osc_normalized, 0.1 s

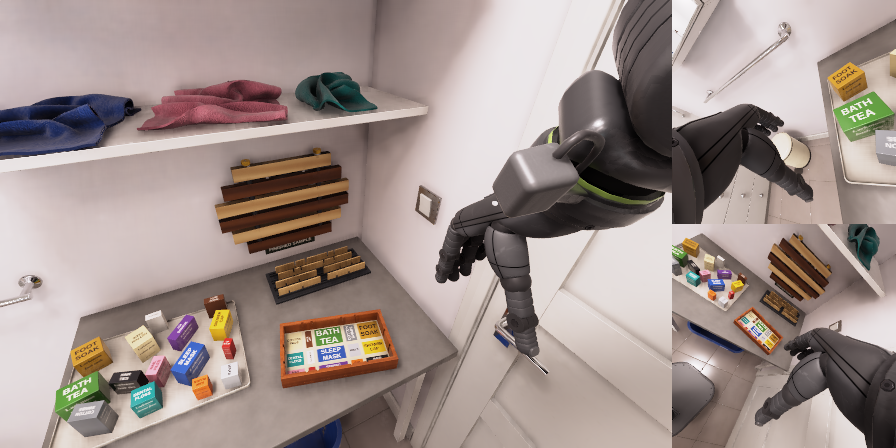R 289 -159 570, -25 -3 -97, 96 9 -25, 81, tips 13 -10 103, 18 89 104, 3 90 105, -11 90 102, -24 88 86. L 450 590 169, 0 0 -100, -70 -72 0, 81, tips 13 10 103, 18 -89 104, 3 -90 105, -11 -90 102, -24 -88 86. Base. Head -8 35. Camera 138 -11 769, 81 -12 -57, -15 -99 0

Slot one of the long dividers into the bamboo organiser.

[0.000, 0.000, 0.000, 0.000, 0.000, 0.000, -1.00, 0.000, 0.000, 0.000, 0.000, 0.000, 0.000, 0.000, 0.000, 0.000, 0.000, 0.000, 0.000, 0.000, 0.000, 0.000, 0.000, 0.000, 0.000, 0.000, 0.000, 0.000, -1.00, 0.000, 0.000, 0.000, 0.000, 0.000, 0.000, 0.000, 0.000, 0.000, 0.000, 0.000, 0.000, 0.000, 0.000, 0.000, 0.079, 0.001, -0.084, 0.000, 0.000]
